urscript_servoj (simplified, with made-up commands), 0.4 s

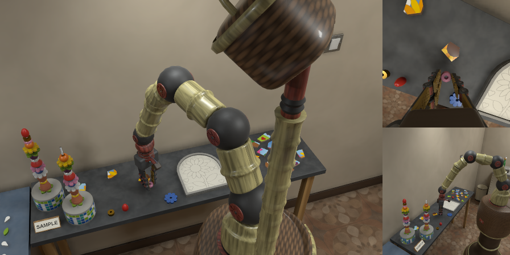R joints 33 29 44 80 -1 27 -2, 505 -312 791, 0 -1 -100, -51 -86 1, 29. Torso joints 265. Base. Camera -21 705 2047, 24 -73 -64, -95 -30 -1
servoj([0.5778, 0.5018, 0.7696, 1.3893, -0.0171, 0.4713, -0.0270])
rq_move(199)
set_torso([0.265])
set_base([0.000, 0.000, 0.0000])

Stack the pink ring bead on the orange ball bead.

servoj([0.4912, 0.4048, 0.7046, 1.4167, -0.0135, 0.6101, 0.0463])
rq_move(218)
set_base([0.000, 0.000, 0.0002])
